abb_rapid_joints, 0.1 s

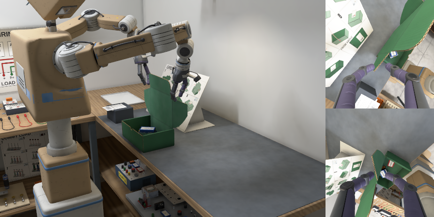R joints 107 32 -102 82 -69 24 -61, 476 -190 239, 6 36 -93, -89 -40 -22, 24, tips 0 -21 146, 0 20 147. L joints 111 20 -111 79 -58 30 -163, 474 111 242, 3 -37 -93, -77 -60 21, 24, tips 0 21 146, 0 -20 146. Torso joints 581. Base. Camera -289 -1464 659, 45 84 -30, 88 -48 -2
T_ROB_R: MoveAbsJ [106.9,32.1,-101.9,81.7,-68.7,24.3,-60.9], vmax, fine, tool0;
T_ROB_R: g_MoveTo 24.4;
T_ROB_R: Set_thumb [0.0,-20.9,146.0];
T_ROB_R: Set_index [0.0,20.1,146.5];
T_ROB_L: MoveAbsJ [111.2,19.9,-110.8,79.4,-57.7,29.9,-162.5], vmax, fine, tool0;
T_ROB_L: g_MoveTo 24.1;
T_ROB_L: Set_thumb [0.0,21.1,146.0];
T_ROB_L: Set_index [0.0,-19.6,146.2];
Set_torso [580.8];
Set_base [0.0,0.0,0.0];

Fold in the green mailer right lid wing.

T_ROB_R: MoveAbsJ [106.0,26.9,-102.1,70.7,-71.5,27.9,-53.9], vmax, fine, tool0;
T_ROB_R: g_MoveTo 24.3;
T_ROB_R: Set_thumb [0.0,-21.0,146.0];
T_ROB_R: Set_index [0.0,20.0,146.6];
T_ROB_L: MoveAbsJ [111.2,19.9,-110.7,79.5,-57.7,29.8,-162.4], vmax, fine, tool0;
T_ROB_L: g_MoveTo 24.5;
T_ROB_L: Set_thumb [0.0,21.4,145.6];
T_ROB_L: Set_index [0.0,-20.0,146.3];
Set_base [0.1,-0.1,0.0];
